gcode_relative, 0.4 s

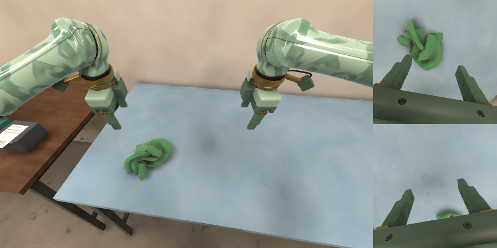R 507 -186 240, 17 -1 -99, -99 -1 -17, 73. L 506 198 240, 17 0 -99, 99 0 17, 73. Base. Head 0 45. Camera 159 0 546, 71 0 -71, 0 -100 0

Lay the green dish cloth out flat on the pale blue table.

M100 (base) -5.3 72.7 0.5
